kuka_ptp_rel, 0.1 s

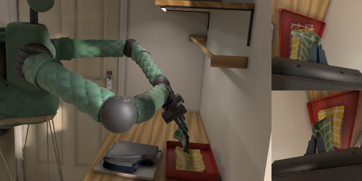R joints 75 58 -86 121 43 -79 -10, 764 -285 1008, 56 -13 -82, -80 17 -58, 5. L joints 92 18 -105 103 52 -68 -6, 805 -126 1010, 56 -12 -82, 80 -17 57, 4. Torso joints 752. Base. Camera 251 -1641 1529, 19 95 -23, 98 -18 5

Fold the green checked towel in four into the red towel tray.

R: PTP_REL {A1 -0.52, A2 0.49, A3 0.01, A4 -0.56, A5 -1.72, A6 1.02, A7 0.41}
R: GRIP(6.2)
L: PTP_REL {A1 -0.40, A2 -0.87, A3 -0.13, A4 -1.14, A5 -1.56, A6 0.77, A7 -0.32}
L: GRIP(6.0)
